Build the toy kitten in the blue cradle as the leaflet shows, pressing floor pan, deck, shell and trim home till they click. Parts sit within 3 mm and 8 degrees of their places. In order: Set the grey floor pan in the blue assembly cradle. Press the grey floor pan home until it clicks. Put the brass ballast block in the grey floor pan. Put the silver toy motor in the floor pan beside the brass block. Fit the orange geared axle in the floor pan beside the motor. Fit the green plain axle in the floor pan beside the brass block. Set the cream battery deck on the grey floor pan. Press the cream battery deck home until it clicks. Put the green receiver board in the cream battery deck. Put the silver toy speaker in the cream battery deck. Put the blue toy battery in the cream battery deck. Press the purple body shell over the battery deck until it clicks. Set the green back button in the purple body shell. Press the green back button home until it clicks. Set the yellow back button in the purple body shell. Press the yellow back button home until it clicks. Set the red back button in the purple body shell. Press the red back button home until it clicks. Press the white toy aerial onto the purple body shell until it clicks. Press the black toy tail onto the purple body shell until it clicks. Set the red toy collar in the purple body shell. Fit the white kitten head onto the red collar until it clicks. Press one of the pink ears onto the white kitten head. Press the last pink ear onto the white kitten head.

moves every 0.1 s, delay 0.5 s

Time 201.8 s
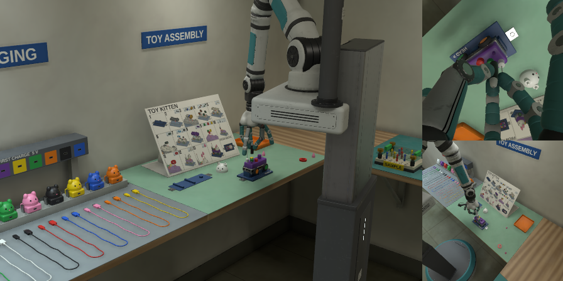C518 R542674758500600500425500566006t500490646i590471645m507510646r493509647l410470645e552512735

hold
hold
Rt500519487i501500499m489486489r511484488l499500500
R501500499t500529477i502499499m484478480r517476479l498500499
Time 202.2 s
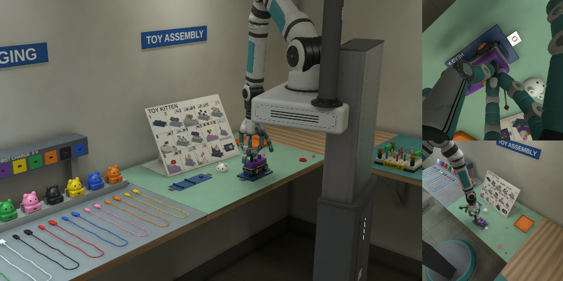C518 R542681758500600500425500566006t500490646i590471645m507510646r493509647l410470645e550519739

R501502499t500534470i501499499m481474474r520472473l499500500
R501505499l501500500
R501507499i499500500r520473473
R501508500m480474474
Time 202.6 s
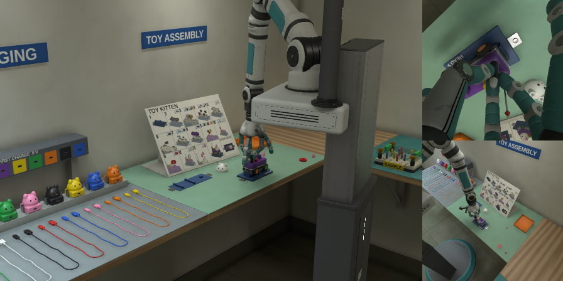C518 R542682758500600500425500566006t500490646i590471645m507510646r494509647l410470645e550520740

R501508500t500533470i499501501m481474475
hold
R501506500
R501504500
R501504500
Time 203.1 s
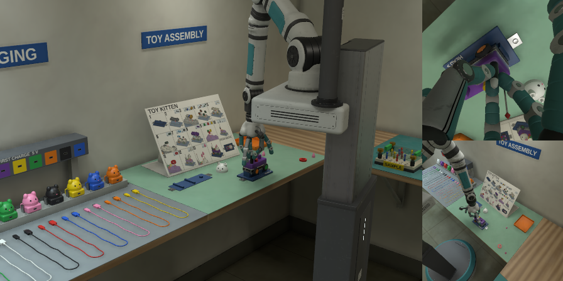C518 R542683758500600500425500566004t500491645i590470644m507510645r494508646l410471645e549520741

hold
hold
R501502500t500519487m490486489r511485488
R501500500t500499500m500499500r500499500
Rm500501500r500501500
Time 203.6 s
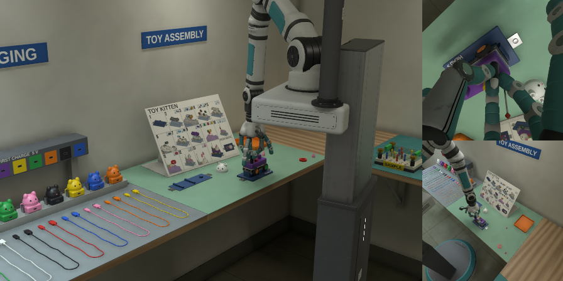C518 R542683758500600500425500566004t500491645i589471645m507510645r494507646l410471645e550520740

hold
Rt500501499m500501499r500500499
R501499499t500500499r499501499
R501494499t500498499m501502499r498502499
R501487499
R501475499r499501500
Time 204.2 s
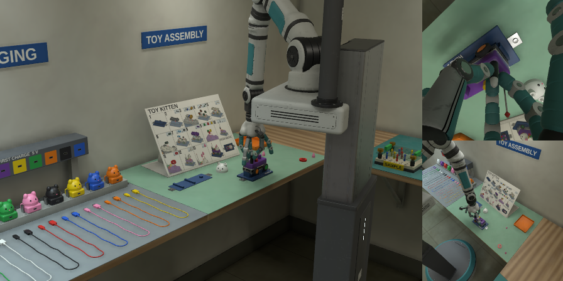C518 R542683758500600500425500566008t500488646i589471645m509511646r493509647l410471645e550520740

R501467499t500499501i511496494m500500501r499502501l490497495
R501469499t500498501i515495491l484495491
R501478499t500498501i514495491l487496492
R500489500i512496491m500500501l488496491
Ri510497492l491497492
